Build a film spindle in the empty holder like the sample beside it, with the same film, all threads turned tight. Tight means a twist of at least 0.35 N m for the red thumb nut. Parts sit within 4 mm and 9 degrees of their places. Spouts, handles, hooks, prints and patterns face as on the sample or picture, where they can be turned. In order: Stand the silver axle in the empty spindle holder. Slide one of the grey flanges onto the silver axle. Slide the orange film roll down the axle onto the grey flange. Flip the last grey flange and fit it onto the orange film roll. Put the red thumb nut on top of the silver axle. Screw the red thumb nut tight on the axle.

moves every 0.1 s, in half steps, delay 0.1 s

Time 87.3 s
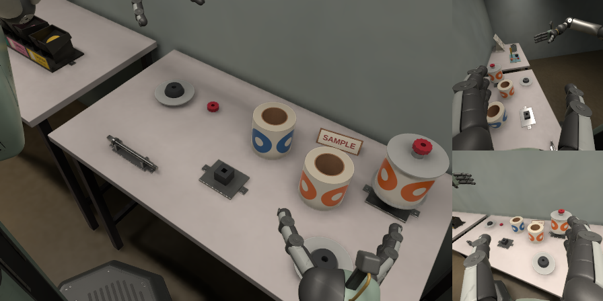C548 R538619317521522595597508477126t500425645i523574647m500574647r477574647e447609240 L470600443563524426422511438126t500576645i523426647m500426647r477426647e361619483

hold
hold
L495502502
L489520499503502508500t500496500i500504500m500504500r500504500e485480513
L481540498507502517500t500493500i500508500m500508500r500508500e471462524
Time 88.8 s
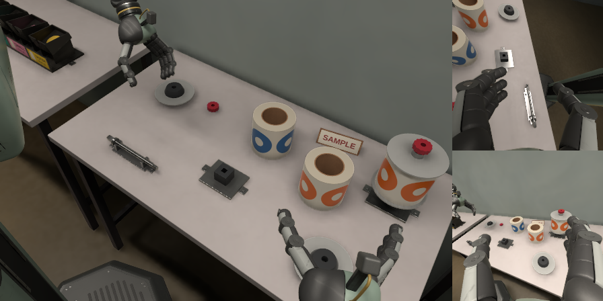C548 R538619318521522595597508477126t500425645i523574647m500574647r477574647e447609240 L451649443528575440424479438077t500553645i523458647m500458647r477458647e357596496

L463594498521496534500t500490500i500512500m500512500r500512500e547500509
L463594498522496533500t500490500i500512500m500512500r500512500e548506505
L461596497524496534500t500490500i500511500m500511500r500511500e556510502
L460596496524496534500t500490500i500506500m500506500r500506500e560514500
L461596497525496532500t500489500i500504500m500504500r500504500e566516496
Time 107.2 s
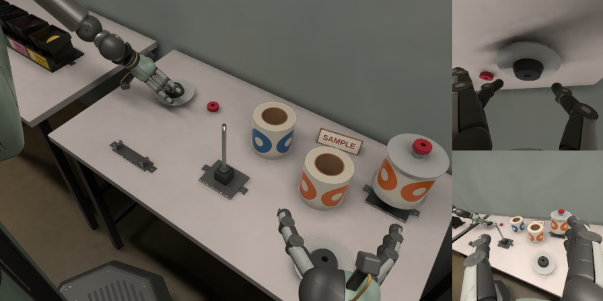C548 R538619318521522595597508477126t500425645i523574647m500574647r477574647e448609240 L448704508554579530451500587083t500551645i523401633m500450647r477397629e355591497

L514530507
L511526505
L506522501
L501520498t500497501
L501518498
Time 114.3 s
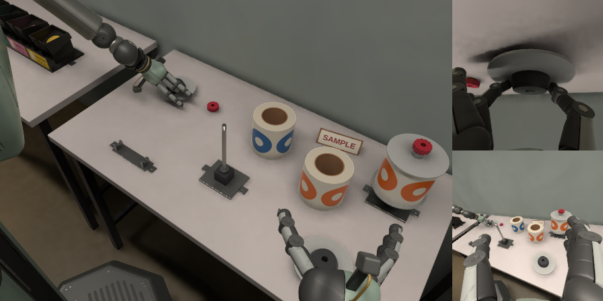C548 R538619318521522595597508477126t500425645i523574647m500574647r477574647e447609240 L454713516554579530451500587060t500544645i523402633m500466646r477403634e361599495

L498492499t500482497i500507505r500507505
L498486499i500507504m500523494r500506504
L499474497i500507504m500524494
L500458496i500507504r500505503
L502442490500504500500t500484498i500507504r500505503e490464513
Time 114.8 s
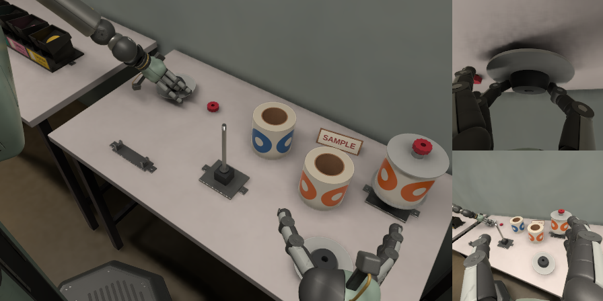C548 R538619318521522595597508477126t500425645i523574647m500574647r477574647e447609240 L454709515554579530451501587059t500542645i523412640m500465646r477411640e360597496

L509428476500508500500e487454514
L518426458500512500500i500506503r500504502
L527430440500518500500
L531440426500524500500i500504502r500503501
L533442421500526500500
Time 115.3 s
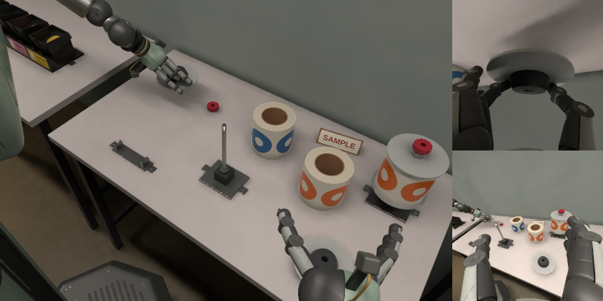C548 R538619318521522595597508477126t500425645i523574647m500574647r477574647e447608240 L459690505557579523462500592059t500542645i523420644m500465646r477417643e356587499

L534444419500526500500r500503501
L535444421500526500500r500504502
L533446421500526500500
L533446421498524499500
L534444419498526499500
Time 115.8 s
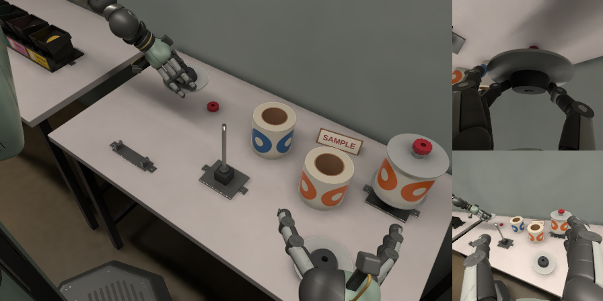C548 R538619318521522595597508477126t500425645i523574647m500574647r477574647e447609240 L468675483561579509486500599059t500542645i523422645m500465646r477422645e357584500

L533444421499526502500
L533444421499526502500
L533446421500524500500e548504505
L533446421498524499500
L535444421498526499500
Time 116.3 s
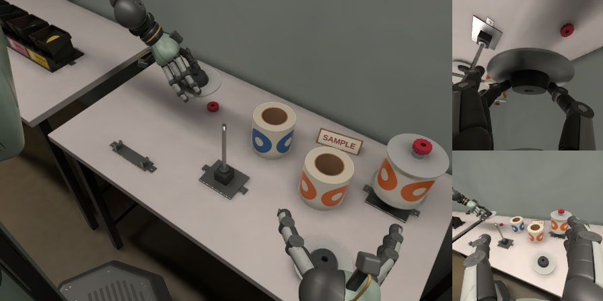C548 R538619318521522595597508477126t500425645i523574647m500574647r477574647e447609240 L478660460561579494510500600059t500542645i523422645m500465646r477422645e366585501

L534448419500526500500
L535454417500526500500
L537464413499526502500
L541474409499526502500
L540486411500526500500e587514480
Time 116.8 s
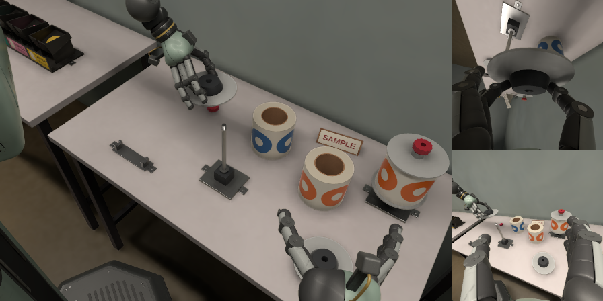C548 R538619317521522595597508477126t500425645i523574647m500574647r477574647e447609240 L488648437558579479534500594059t500542645i523422645m500465646r477422645e385589500

L539492410498524499500e585512476
L530502423498520499500
L518516453500514500500
L507518477
L500512491500504500500
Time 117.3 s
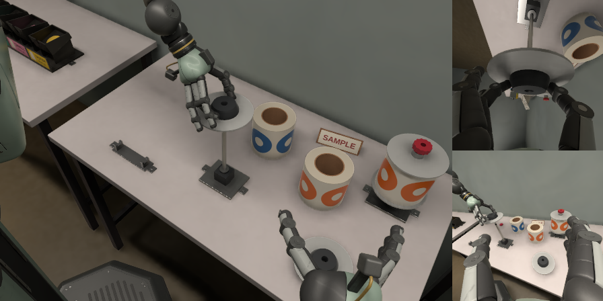C548 R538619317521522595597508477126t500425645i523574647m500574647r477574647e447609240 L497650418553579469551500586059t500542645i523422645m500465646r477422645e405593494

L497504496
L498500499
hold
hold
hold
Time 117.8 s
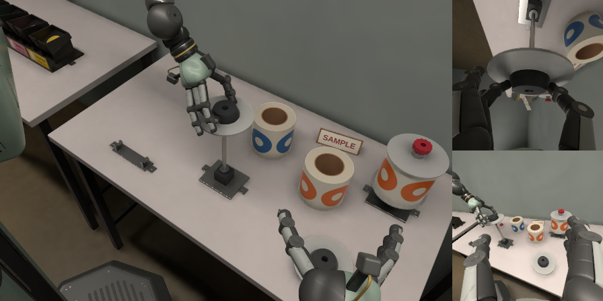C548 R538619317521522595597508477126t500425645i523574647m500574647r477574647e447609240 L497651417552579468552500586059t500542645i523422645m500465646r477422645e406594493

L494512504
L493524506498500499500
L496526505
L496524505
L496526503501500498500
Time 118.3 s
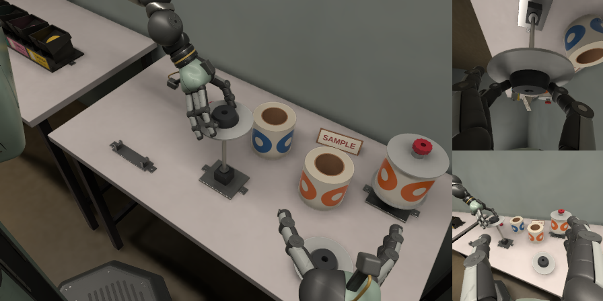C548 R538619317521522595597508477126t500425645i523574647m500574647r477574647e447609240 L497656417552579468552501586059t500542645i523422645m500465646r477422645e404596493

L497530501
L497544501
L497556501
L497562501
L497564501
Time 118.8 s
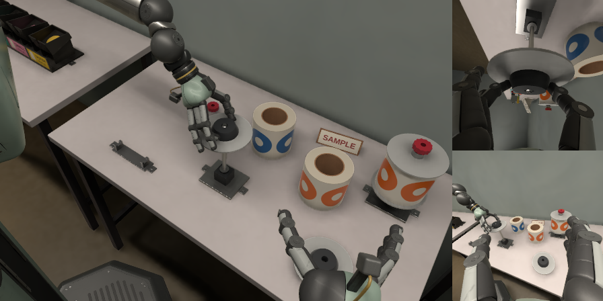C548 R538619317521522595597508477126t500425645i523574647m500574647r477574647e447609240 L497668417552579468552501586059t500542645i523422645m500465646r477422645e402602491

L497566501
L497564501
L496564503
L496564503e501522485
L497562501e503520484
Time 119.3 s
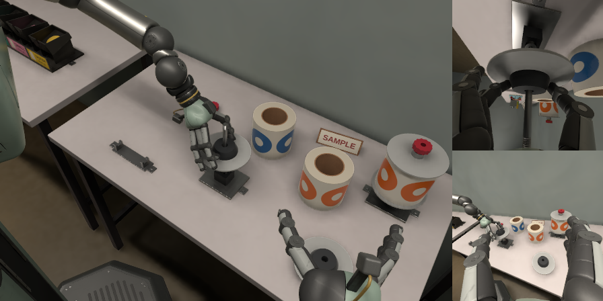C548 R538619317521522595597508477126t500425645i523574647m500574647r477574647e447609240 L497686417552579468552501586059t500542645i523422645m500465646r477422645e400610487

L497554501
L496540503
L497526501
L497518501501498498500
L498514504
